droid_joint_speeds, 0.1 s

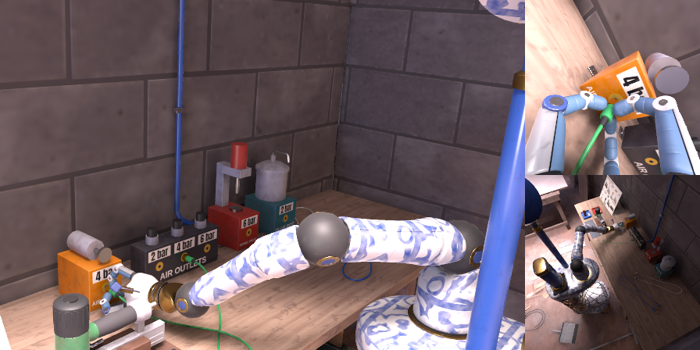R joints -69 76 -42 78 63 -27 56, 692 406 49, 96 12 -23, 22 -84 49, 15, tips 0 -17 132, 8 5 125, -18 7 131. Torso joints 534. Base. Camera -314 1124 693, 60 -75 -28, -77 -64 6

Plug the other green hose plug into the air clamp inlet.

[-0.01, 0.01, 0.02, 0.01, 0.01, -0.02, 0.00, 0.93, 0.000, 0.061, -0.020, -0.012, -0.012, 0.013, 0.070, -0.031, -0.032, 0.000, 0.000, 0.000, 0.00]
